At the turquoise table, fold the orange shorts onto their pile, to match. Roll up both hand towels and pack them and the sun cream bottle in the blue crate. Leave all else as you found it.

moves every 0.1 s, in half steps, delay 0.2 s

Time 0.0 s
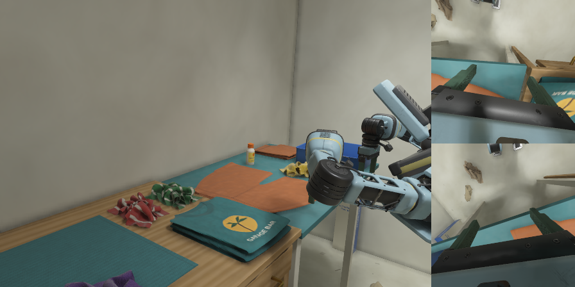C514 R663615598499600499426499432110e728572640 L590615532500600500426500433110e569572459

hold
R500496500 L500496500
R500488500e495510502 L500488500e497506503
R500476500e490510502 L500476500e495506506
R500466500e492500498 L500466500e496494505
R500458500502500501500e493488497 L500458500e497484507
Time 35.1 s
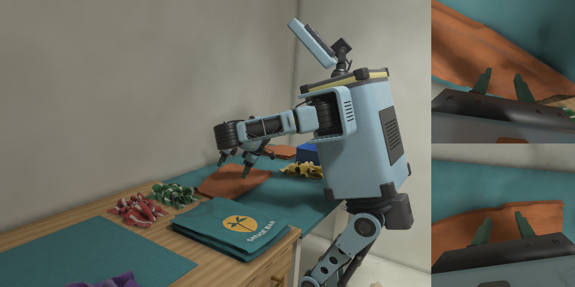C514 R505627671464588530542487590050e600571673 L534628627472593523460510409049e507562550

R494528475489528510500 L542530519494528508500e516514542
R495528478490526508500e489502480 L538530517494528508500e516514538
R496518485495516506500 L524520511496518505500
L507506503499506502500
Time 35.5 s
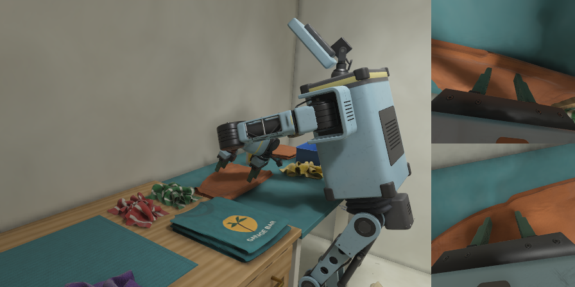C514 R504634666464588530560498580050e598574667 L543635631470592524440502420049e510564559

hold
hold
R498504499 L497504501
R496510498 L497510503
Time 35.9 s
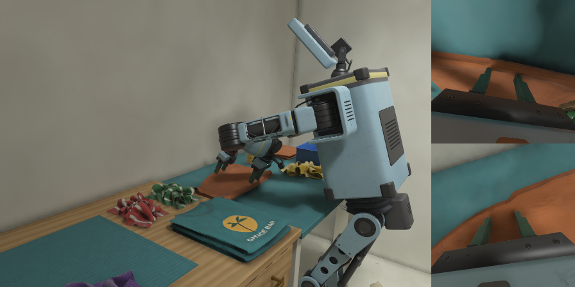C514 R503635664463588531564500577050e597574666 L545636632470592525436500423049e511565562

R496512498 L496512505
R495512498 L496512505
R494510499 L496512505
R496512500 L497512503
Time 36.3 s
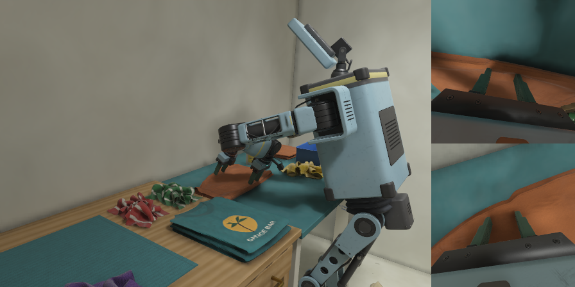C514 R502637664463588531564500577050e597574664 L544638633470592525436500423049e511566562

R496512498 L497512503
R496510498 L494512504
R496506498
hold
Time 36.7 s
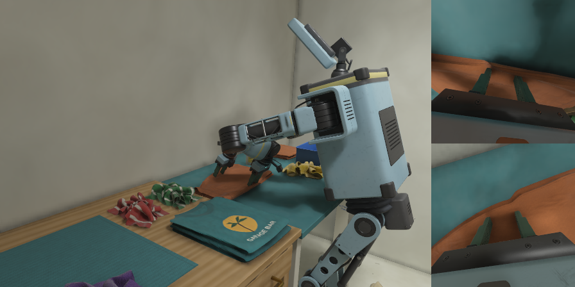C514 R501639664463588531564500577050e596574662 L543640633470592525436500423049e512567562

hold
hold
R498504499498500499490 L497506501500500500490
hold
hold
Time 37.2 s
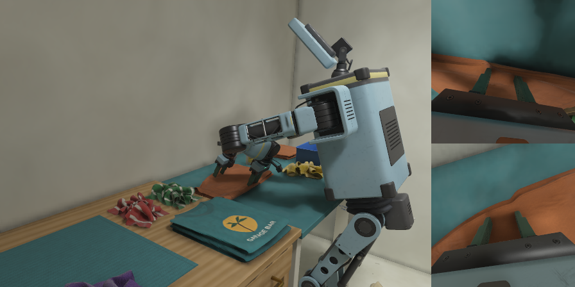C514 R501639664463588531564500577050e596574661 L543640633470592525436500423049e512567562

L498506499
R501504503500500500490 L498506499500500500490
hold
R501504503500500500497
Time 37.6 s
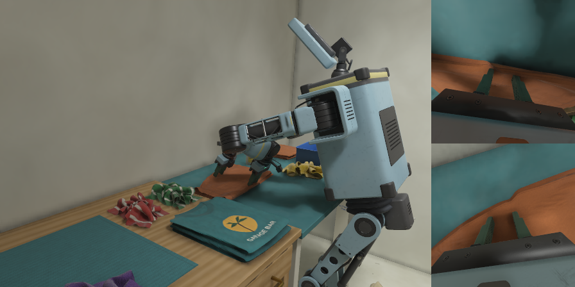C514 R501639663463588530564500577035e596574661 L543640634470592525436500423034e512568562

hold
hold
R499504502501500498490 L498506499498500499490
hold
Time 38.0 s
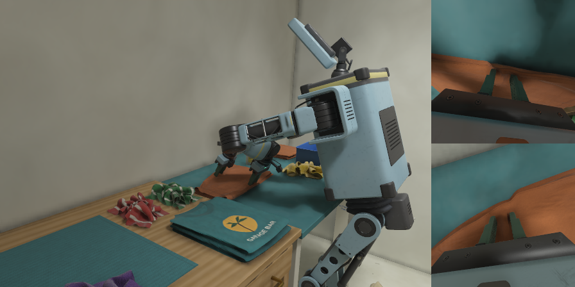C514 R501639663463588530563501577029e596574661 L543640634470592526436500423031e512568562

L500506500498500499497
R501504503
hold
hold
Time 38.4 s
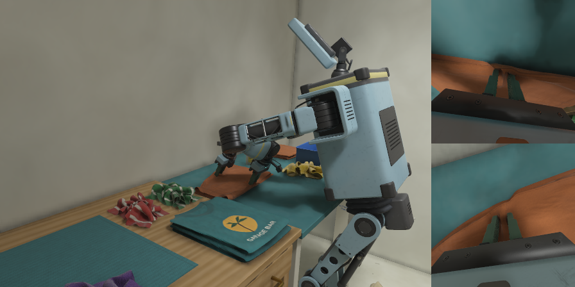C514 R501639663463588530563500577019e595574661 L543640634470592525436500423021e512567563

R501504503500500500490 L498506499500498500490
hold
L501506498
hold
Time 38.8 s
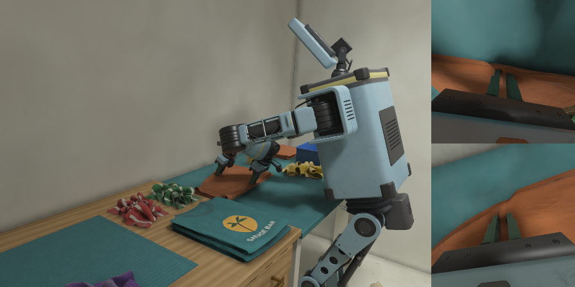C514 R501639663463588530563500577012e596574661 L543640634470592525436500423012e512567563

hold
R501504503500500500494 L501506498498500499494
R501504503500500500494 L499506497498500499494
R499504502498502499495
R499504502498502499495
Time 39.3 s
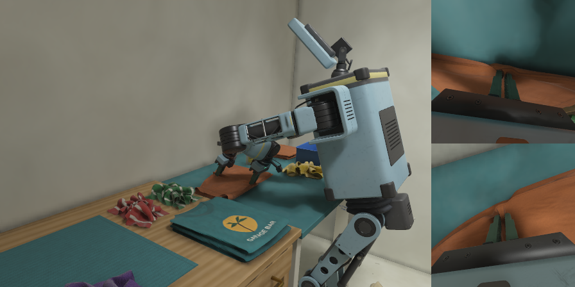C514 R501639663463588530563500578011e596574661 L543640634469592525437500423007e512568563

hold
hold
hold
hold
hold
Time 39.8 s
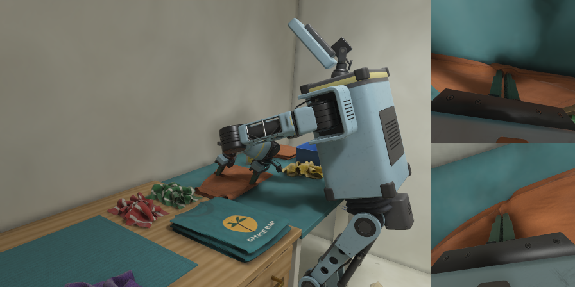C514 R501639664463588530564501577003e596574661 L543640634469592525437500423007e512568563

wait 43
R499504502501500498507 L499506497500500500503
hold
R499504502500500500500
hold
hold
hold
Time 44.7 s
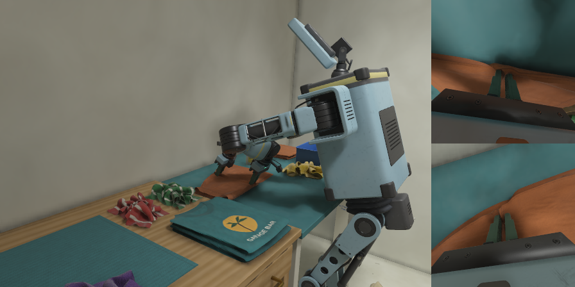C514 R501639664463588530564500577010e595574661 L543640634469592525436500423010e512568562

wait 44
R500504500500500500510 L501506498498500499510
hold
hold
R501504503
